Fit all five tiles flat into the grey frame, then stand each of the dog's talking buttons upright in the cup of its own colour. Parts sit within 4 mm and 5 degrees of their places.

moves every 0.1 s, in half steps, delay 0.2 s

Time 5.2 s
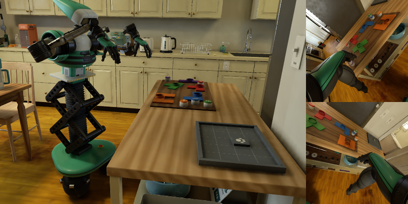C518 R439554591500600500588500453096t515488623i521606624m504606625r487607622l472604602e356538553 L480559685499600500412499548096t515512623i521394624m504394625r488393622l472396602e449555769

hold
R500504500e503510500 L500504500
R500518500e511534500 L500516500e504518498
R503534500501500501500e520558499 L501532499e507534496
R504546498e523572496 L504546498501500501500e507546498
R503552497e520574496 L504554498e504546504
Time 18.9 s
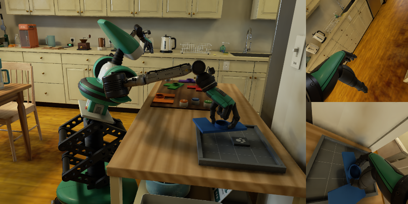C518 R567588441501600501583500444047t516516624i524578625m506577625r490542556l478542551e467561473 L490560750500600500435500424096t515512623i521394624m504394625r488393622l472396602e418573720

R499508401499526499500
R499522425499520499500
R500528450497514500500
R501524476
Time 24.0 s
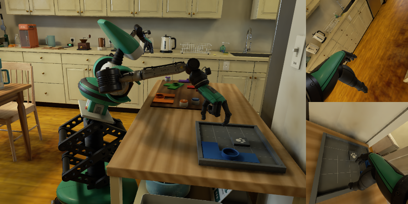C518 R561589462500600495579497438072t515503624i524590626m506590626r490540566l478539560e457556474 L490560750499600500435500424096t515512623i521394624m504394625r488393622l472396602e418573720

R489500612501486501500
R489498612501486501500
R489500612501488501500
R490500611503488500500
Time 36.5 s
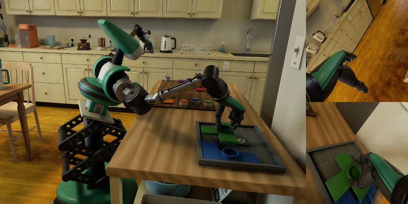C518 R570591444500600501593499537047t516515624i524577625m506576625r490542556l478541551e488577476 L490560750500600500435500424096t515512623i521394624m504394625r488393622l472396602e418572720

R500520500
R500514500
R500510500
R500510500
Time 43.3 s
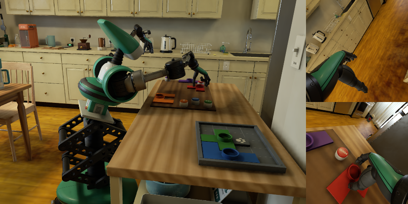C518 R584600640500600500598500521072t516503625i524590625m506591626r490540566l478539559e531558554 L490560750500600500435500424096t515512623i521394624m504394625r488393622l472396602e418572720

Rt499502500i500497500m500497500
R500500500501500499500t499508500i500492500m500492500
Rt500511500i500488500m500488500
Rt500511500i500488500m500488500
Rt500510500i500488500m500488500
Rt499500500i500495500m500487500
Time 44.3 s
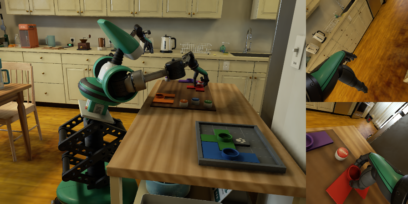C518 R584601640501600500598499521049t515510625i524575625m506573626r490540566l478539559e531558553 L490560750500600500435500424096t515512623i521394624m504394625r488393622l472396602e418572720

R500476500t502521496i499488498m500489497r500500497l501501497
R499458501t502520497i499487498r500500497e493478510
R497444500l500500498e490474507
R499442499r500500497l500500498e492474509
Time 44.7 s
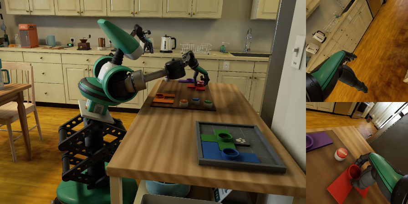C518 R584599640501600500598499521047t515515624i524577625m507576625r490540563l479539556e531558554 L490560750499600500435500424096t515512623i521394624m504394625r488393622l472396602e418572720

R500452497
R499474499r500501497l500501498
R500488500
hold
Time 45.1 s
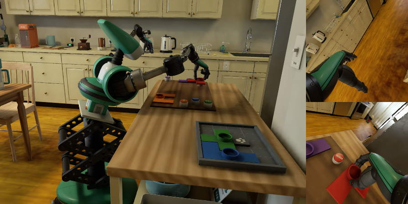C518 R584588640501600500598499521047t515514624i524576625m507575625r490540560l479540554e529553555 L490560750500600500435500424096t515512623i521394624m504394625r488393622l472396602e418573720

Rt501522496r500501498l500501499
hold
hold
R499500499r499501499l500500499
hold
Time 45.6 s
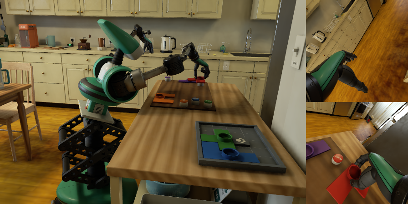C518 R584587640501600500598499521047t515514624i524576625m507575625r490542556l478542551e529552555 L490560750499600500435500424096t515512623i521394624m504394625r488393622l472396602e418573720

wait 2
B499497500
B494489500
B488478499
R497496492500500500500 B482467498
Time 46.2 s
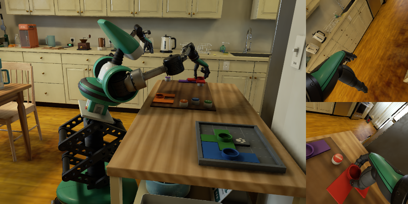C518 R584587639501600500598499521047t515514624i524576625m507575625r490542556l478542551e529552555 L490560750500600500435499424096t515512623i521394624m504394625r488393622l472396602e418573720

Rt503521496r500501500 B478459498
B475453498
B473451497
B474452497
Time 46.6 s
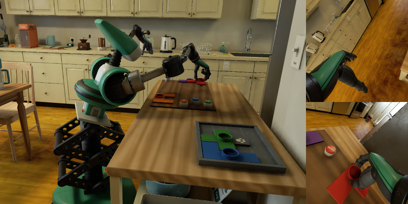C518 R582587621501600500598500520047t515514624i524576625m507575625r490543556l478542551e526552534 L489560733500600500435500424096t515512623i521394624m504394625r488393622l472396602e416572700

B476456498
B480463499
B486473499
B492485499
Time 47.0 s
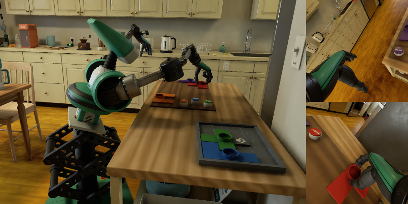C518 R579587600501600500598499520047t516514624i524576625m507575625r490543556l478542551e523552517 L487559712500600500434500425096t515512623i521394624m504394625r488393622l472396602e414572683

hold
hold
hold
hold
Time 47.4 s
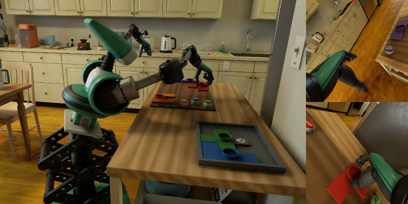C518 R578587591500600500598500519047t516514624i524576625m507575625r490543556l478542551e522552508 L486560703499600500434500425096t515512623i521394624m504394625r488393622l472396602e413573675

hold
R501498484t501522496m499490498
R502498469
R505498445
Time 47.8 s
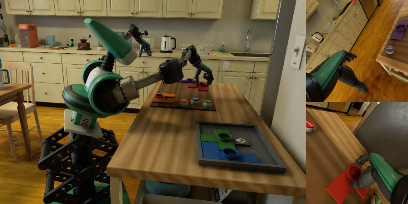C518 R578587592501600500598500519047t516514624i524576625m507575625r490543556l478542551e522552507 L486560704500600500434500425096t515512623i521394624m504394625r488393622l472396602e413573675

R509498423
R512498405e500502415
R512498396t500521496e494506407
R512498391e488510404
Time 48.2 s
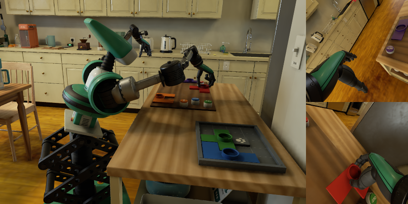C518 R580587579501600500598499519046t516514624i524576625m506575626r490543556l478542551e523553493 L486560704500600500434500425096t515512623i521394624m504394625r488393622l472396602e413572675

R513500389e482514407
R513496389e480514416
R512500391e473516417
R512498391
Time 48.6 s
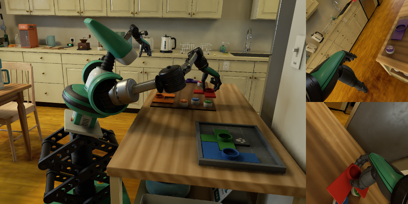C518 R582587556501600500598499519046t515514624i524576625m506575626r490543556l478542551e520556473 L486560704500600500434500425096t515512623i521394624m504394625r488393622l472396602e413573675

R512502391
R513496392
R512498391
R512498391
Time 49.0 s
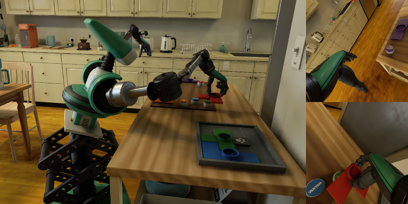C518 R584587536501600500598499519046t515514624i524576625m506575626r490543556l478542551e515559461 L486560704500600500434500425096t515512623i521394624m504394625r488393622l472396602e414573675

R512500391e460516449
R512500391
R512498391
R512500391
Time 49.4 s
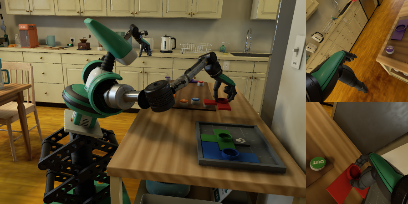C518 R587587513501600500598499519046t515514624i524576625m506575626r490543556l478542551e507564449 L486560704500600500434500425096t515512623i521394624m504394625r488393622l472396602e413573675

R514500391
R513500392
R512498391500498500500
R512498391
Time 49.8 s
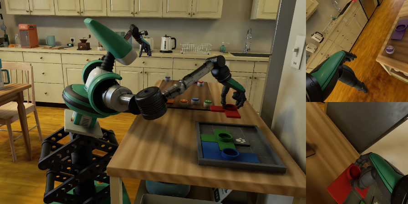C518 R590587487501600500598499519046t515514624i524576625m506575626r490543556l478542551e498569440 L486560704499600500434500425096t515512623i521394624m504394625r488393622l472396602e413573675

R512498391t502522496
R512500391
R510498392
R512498393
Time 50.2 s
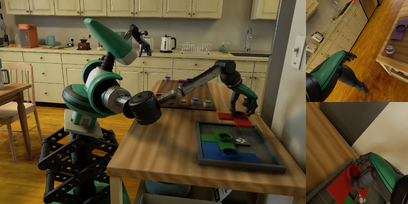C518 R593587464501600500598499520046t515514624i524576625m506575626r490543556l478542551e494572437 L486560704500600500434500425096t515512623i521394624m504394625r488393622l472396602e413573675

R512498393
R512500396e510488510
R511502403e515482516
R507506422e516484512
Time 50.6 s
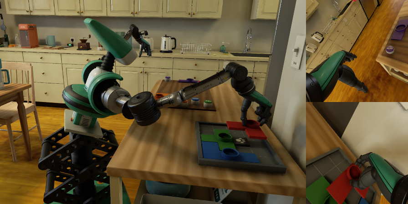C518 R595587441501600500598499520046t515514624i524576625m506575626r490543556l478542551e495571438 L486560704500600500434500425096t515512623i521394624m504394625r488393622l472396602e413572675

R506512443
R506512470
R502512489
R499508499
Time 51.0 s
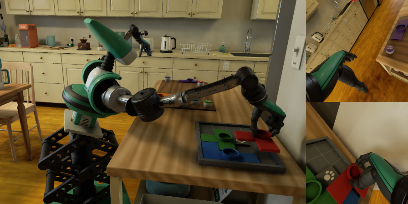C518 R597588427501600500598499520046t515514624i524576625m506575626r490543556l478542551e498569440 L486560704499600500434500425096t515512623i521394624m504394625r488393622l472396602e413573675

hold
Rt503521497m500490497
R500500500
hold
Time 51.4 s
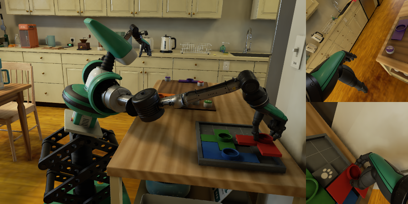C518 R597590425501600499598499520046t515514624i524576625m506575626r490543556l478542551e498569440 L486560704500600500434500425096t515512623i521394624m504394625r488393622l472396602e413573675

hold
R499504501
R499512501500500497500
R499522499
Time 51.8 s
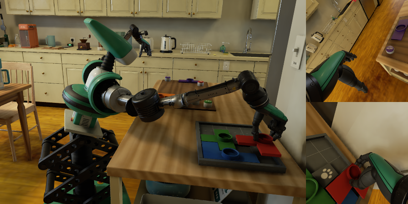C518 R597591425501600499598499520047t516514624i524576625m506575625r490543556l478542551e498569440 L486560704499600500434500425096t515512623i521394624m504394625r488393622l472396602e413573675

R500528497499500499500t501522496
R500526500
R499522499
R499516499
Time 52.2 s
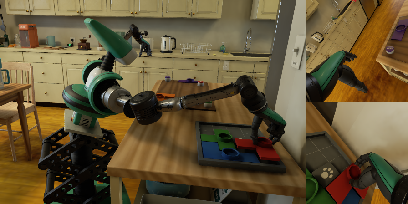C518 R597595425503600499598498520047t516514624i524576625m506575625r490543556l478542551e495572438 L486560704499600500434500425096t515512623i521394624m504394625r488393622l472396602e413573675

R500512500
R500510500
R501510499
R501506499 L500500500
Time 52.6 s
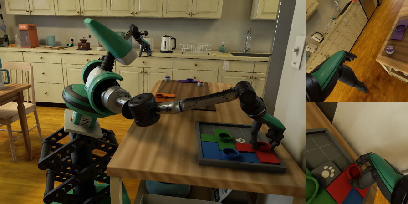C518 R597599425503600498598498520046t516514624i524576625m506575625r490543556l478542551e494573437 L486560704500600500434500425096t515512623i521394624m504394625r488393622l472396602e413573675

hold
hold
hold
Rt500516498i499492499m500493498
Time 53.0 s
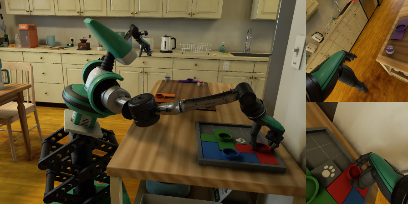C518 R597600425502600498598498520047t515513624i524576625m506575625r490543556l478542551e495573437 L486560704500600500434500425096t515512623i521394624m504394625r488393622l472396602e413573675

R500500500t500505500i500497500m500498500
R500498500t500499500i500501500m500501500
R500496497t500499500i500501500m500501500
R499490499t500499500i500502500m500502500
R500482500t500498500i500502500m500502500
R499468501t500495500i500506500m500507500r500499501l500499501
R496458507t500491500i500511500m500512500r500499502
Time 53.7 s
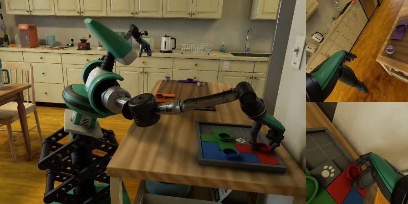C518 R597598425502600498598498520051t515511625i524578626m506577626r490543556l478542551e495573437 L486560704499600500434500425096t515512623i521394624m504394625r488393622l472396602e413573675

R483456530500498500500t500493500i500510500m500512500r500498506l500499504
R467464556500496500500r500499504
R453478577500494500500i499502500l501499506
R448492588500494500500r500498503
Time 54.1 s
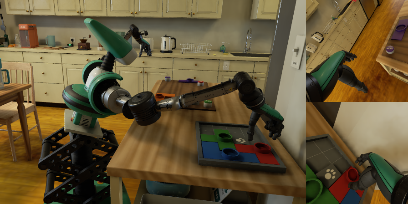C518 R595591429503600499598498521071t515503625i524589626m506589626r490541560l478540553e495571437 L486560704499600500434500425096t515512623i521394624m504394625r488393622l472396602e413573675

R445500594501494501500r500498503l501499504
R446500597501494501500r500499503
R446500597500492503500r500500502
R444500595502492504500
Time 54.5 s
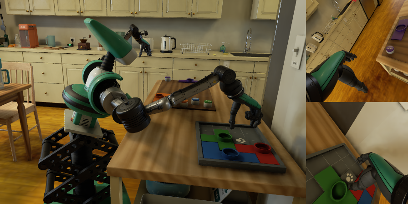C518 R584589448503600498597497525073t515503625i523590626m506591626r490539564l478539559e485576432 L486560704499600500434500425096t515512623i521394624m504394625r488393622l472396602e413573675

R444500595503492503500r500501501
R446500597501494501500r500501501e488508495
R446500597501494501500e497506497
R446500597501492501500e503502500
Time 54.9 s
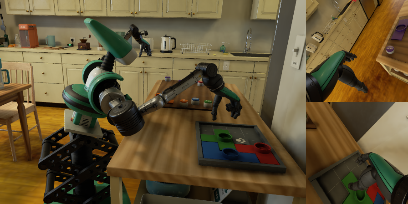C518 R573588468503600499595498530073t515503625i523590626m506591626r490540565l479539559e480578429 L486560704499600500434500425096t515512623i521394624m504394625r488393622l472396602e413573675

R446500597501492501500e507496501
R444500595501492501500e513492504
R444500595501494501500e519488506
R447500595501494501500e526486510
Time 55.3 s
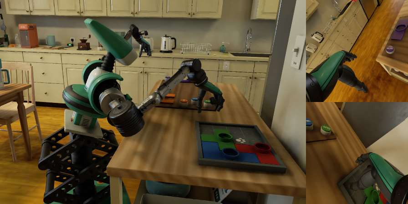C518 R561589488503600499594498534073t515503625i523590626m506591626r490540566l479539559e480578429 L486560704500600500434500425096t515512623i521394624m504394625r488393622l472396602e414573675

R447500595501492501500
R447500595501492501500
R445498594501494501500
R445498594500494503500e545464531
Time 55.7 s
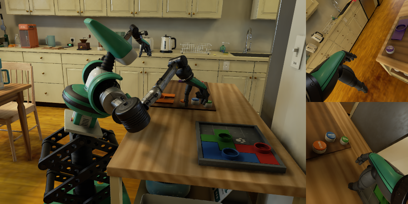C518 R550589508502600499592498539073t515503625i523590626m506591626r490540566l479539559e485575432 L486560704499600500434500425096t515512623i521394624m504394625r488393622l472396602e413573675

R446500597501492501500e545456537
R446498597500492500500e551454542
R445502594500494500500
R447498595501494501500
